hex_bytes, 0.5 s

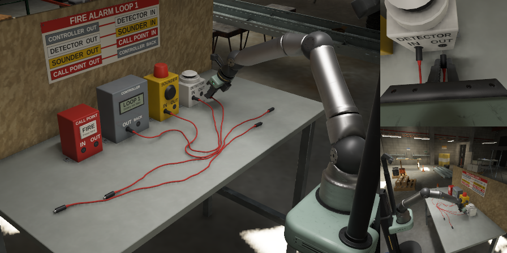R 86 807 1807, -43 82 37, 66 0 76, 12. Camera 857, 0 47 88, 100 0 0

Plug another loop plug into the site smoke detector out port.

8DC804897800800800FEE
